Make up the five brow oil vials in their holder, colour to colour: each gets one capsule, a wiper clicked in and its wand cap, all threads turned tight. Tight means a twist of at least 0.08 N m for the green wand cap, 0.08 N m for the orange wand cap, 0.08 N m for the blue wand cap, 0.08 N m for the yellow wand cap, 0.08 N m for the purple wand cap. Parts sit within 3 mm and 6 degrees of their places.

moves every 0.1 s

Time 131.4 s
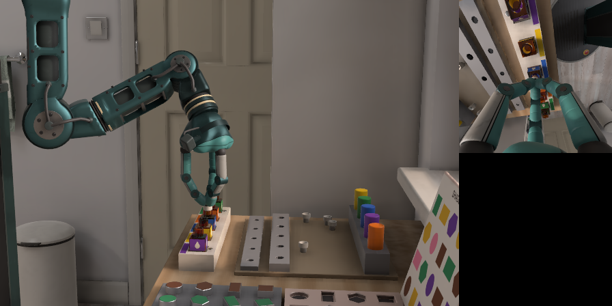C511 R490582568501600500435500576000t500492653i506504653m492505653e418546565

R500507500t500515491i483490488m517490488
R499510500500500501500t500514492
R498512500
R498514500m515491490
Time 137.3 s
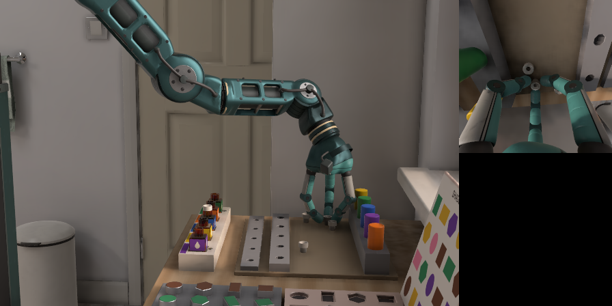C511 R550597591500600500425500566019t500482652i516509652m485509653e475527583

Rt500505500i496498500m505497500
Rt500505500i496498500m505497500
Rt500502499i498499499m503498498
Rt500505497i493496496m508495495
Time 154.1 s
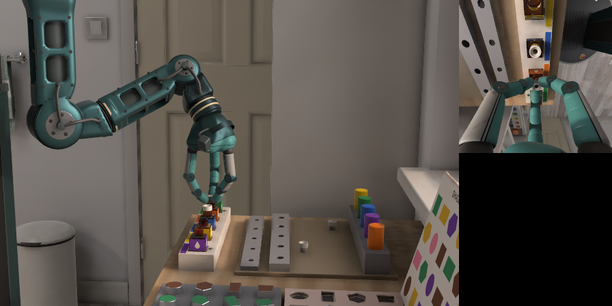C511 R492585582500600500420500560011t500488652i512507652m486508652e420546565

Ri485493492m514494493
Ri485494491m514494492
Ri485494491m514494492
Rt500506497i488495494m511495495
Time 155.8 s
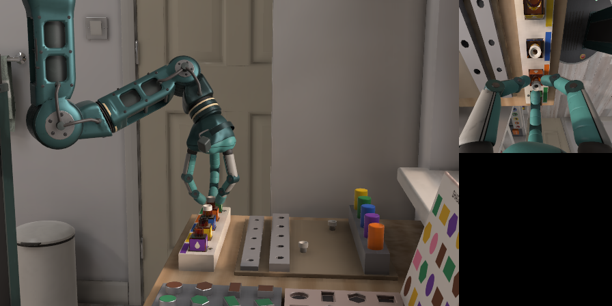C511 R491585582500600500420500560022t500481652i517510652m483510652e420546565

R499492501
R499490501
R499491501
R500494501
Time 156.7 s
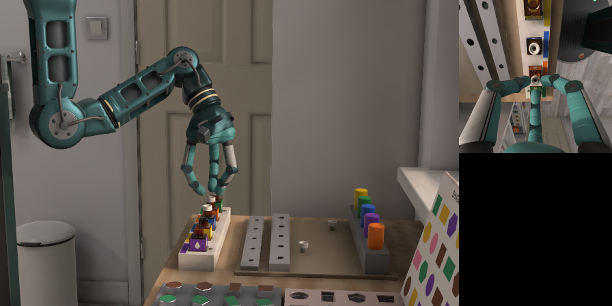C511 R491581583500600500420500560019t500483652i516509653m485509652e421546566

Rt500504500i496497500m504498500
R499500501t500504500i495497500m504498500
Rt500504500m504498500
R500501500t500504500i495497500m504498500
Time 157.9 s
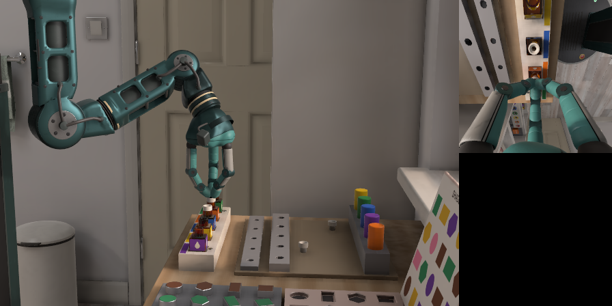C511 R491582583500600499420501560000t500492653i505503651m492504653e421546566

R499508500
R499512499
R499514499
R498514499
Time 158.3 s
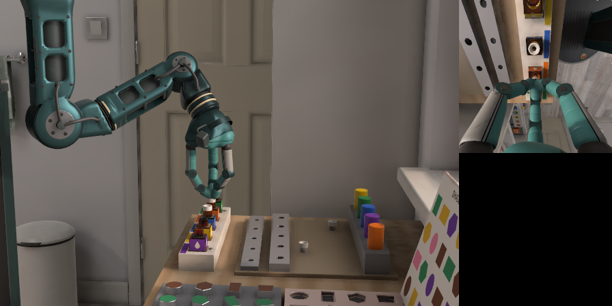C511 R491583583502600500420501560000t500492652i504503651m492505652e421546565

R499513499
R499506499
R500500500
R500499500
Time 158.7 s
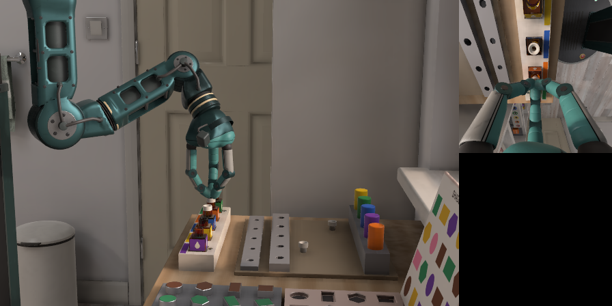C511 R491583583500600500420500560000t500492652i505503651m493504652e421546565

hold
Rt500509496i490494494m512493493
hold
hold
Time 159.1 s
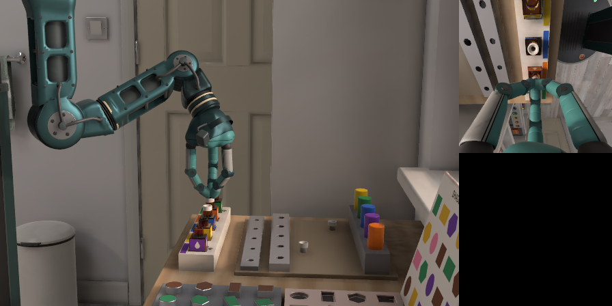C511 R491582583500600499420500560000t500492652i505503651m493504652e421546566

hold
Rt500504497i494496496m508496495
Rt500495499i504502499m498501498
Rt500487500i512507501m490506500
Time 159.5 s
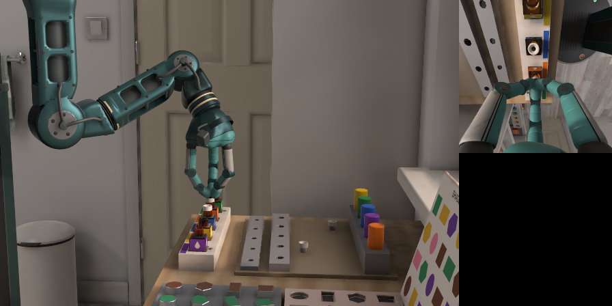C511 R491583583500600499420500560002t500489651i507504651m492505651e421546566

Rt500487501i513508502m488507501
Ri511506502
hold
hold
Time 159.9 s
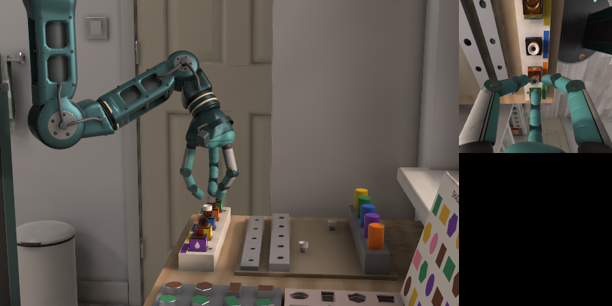C511 R491583583500600499420500560028t500478653i519511653m481511653e421546566

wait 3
R500499500
hold
R503491500
R507482500500501500500
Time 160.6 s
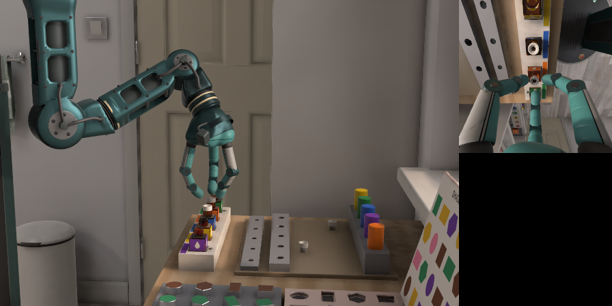C511 R491581583500600499420500560028t500478653i519511653m481511653e422546566

R522485500500505500500
R540495500500509500500
R551503500500511500500
R554507500500512500500
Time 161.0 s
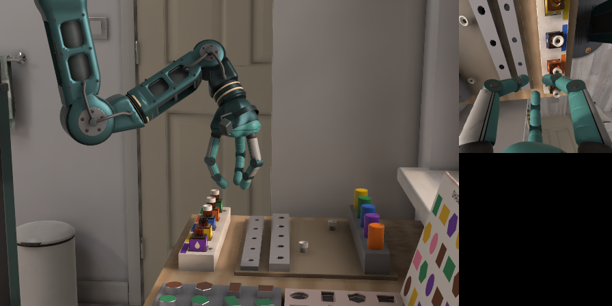C511 R506578583500600500428500569028t500478653i519511653m480511653e437545572

R553509499500511500500
R552509499500511499500
R552509500500511499500
R552510500500510499500
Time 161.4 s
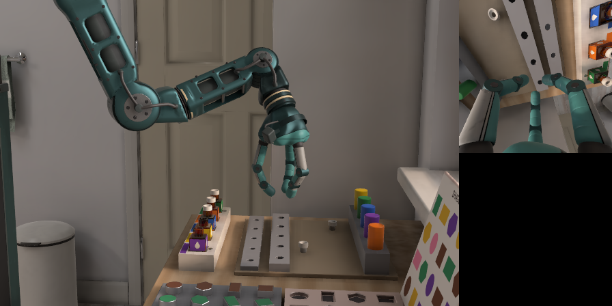C511 R526581582499600500439500579028t500478653i519511653m480511653e458538578

R551510500500509499500
R549510500500509499500
R536513500500507499500
R520516500
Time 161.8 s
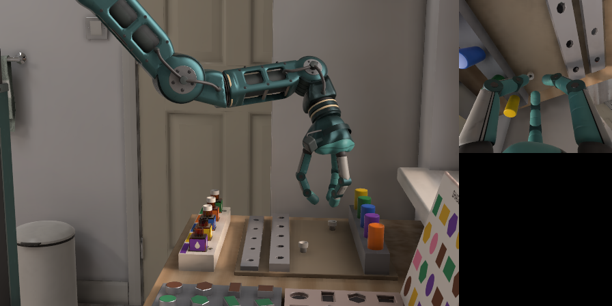C511 R549587582499600500451500587028t500478653i519511653m480511653e477526581

R508513500500501499500
hold
hold
hold
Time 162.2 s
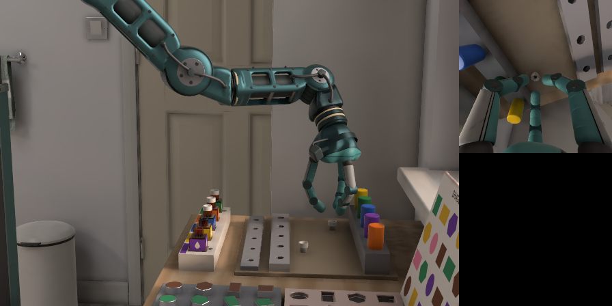C511 R551590582500600500452500588028t500478653i519511653m480511653e480524581

hold
R500508500
R500515500
R499517499
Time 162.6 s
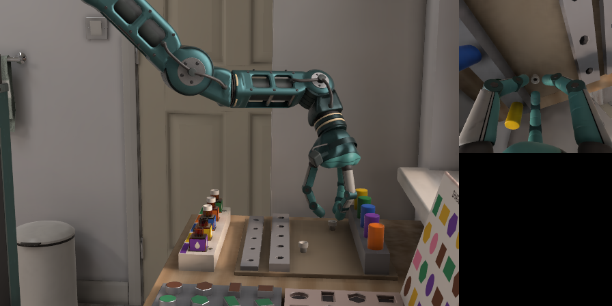C511 R551593582500600500452500588028t500478653i519511653m480511653e480523581

R500515500
R500509500
R500503500
hold
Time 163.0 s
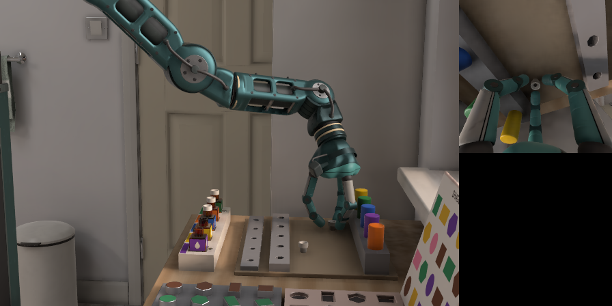C511 R552597582500600500452500588028t500478653i519511653m480511653e481522582

hold
Rt500503500i497498500m503498500
Rt500506500i495497500m505497500
hold
Rt500506500i495497500m505497500
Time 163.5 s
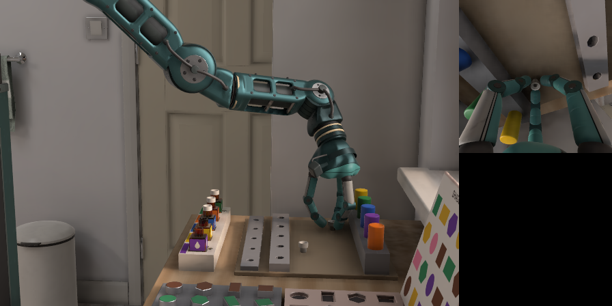C511 R551597582500600500452500588019t500483653i516509653m484509653e481522582

Rt500506500i495497500m505497500
Rt500506500i495497500m505497500
Rt500503499i496498498m504498498
Rt500506496i491495494m509495494
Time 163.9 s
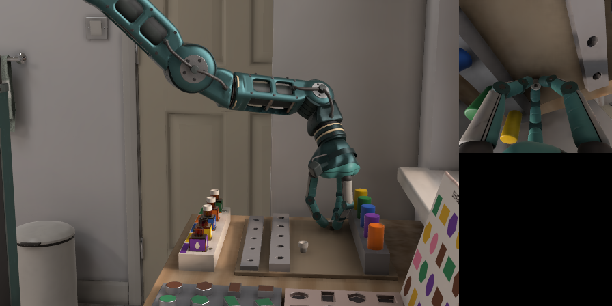C511 R551597582500600500452500588013t500486654i513508654m487508654e481522582

Rt500510494i486492491m514492491
Rt500511494i485492491m515492491
hold
hold
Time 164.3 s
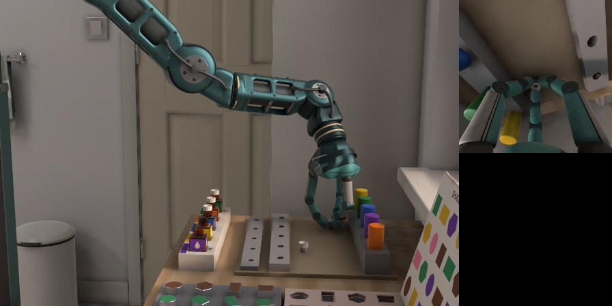C511 R551597582500600500452500588011t500487652i513507652m487507653e481522582

R498491499
R493482497
R479482492500498500500
R464487486500497500500
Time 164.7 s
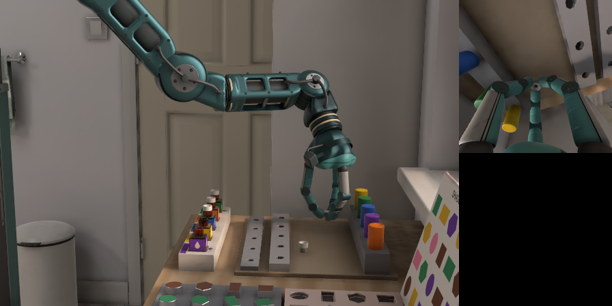C511 R547592581500600500451500587011t500487652i513507652m487507653e475528580

R454490482500497500500
R451490481500497500500
R451490481
R452490481499498501500
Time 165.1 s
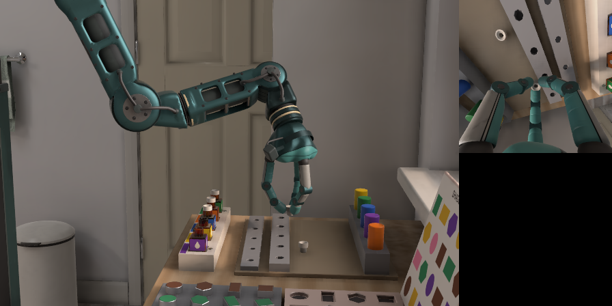C511 R527587573501600500448500585011t500487652i513507652m487507653e454540574

R452491481
R452491480500499501500
R453490479500500501500
R454489478500502501500
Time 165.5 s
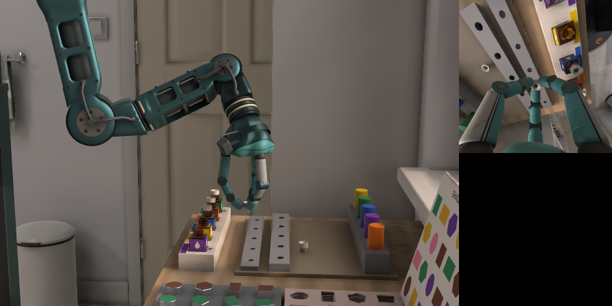C511 R506583564500600500446500584011t500487652i513507652m487507653e434545569

R457489476500504500500
R461491475500505500500
R473499481500505501500
R485507488499504501500
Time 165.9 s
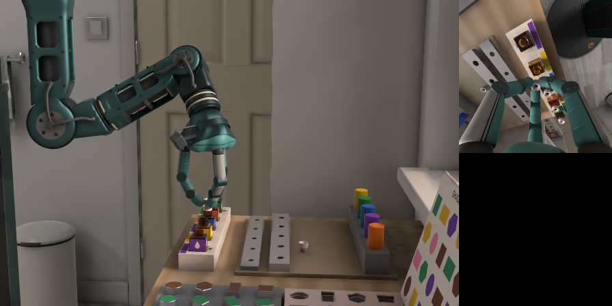C511 R491579555501600500451500587011t500487652i513507652m487507653e420546567

R495508494
R499504498
hold
hold
hold
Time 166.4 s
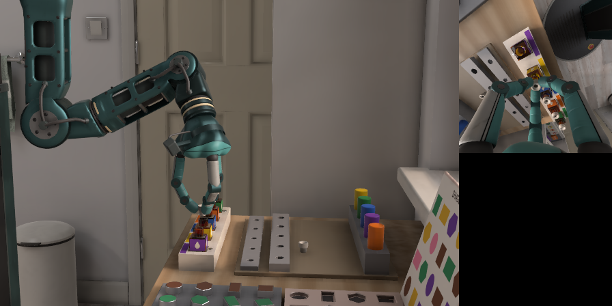C511 R488581553500600499454501589011t500487652i513507652m487507653e418546567

R501502499
R501504498501501500500
R500505499
R500505500500500500500
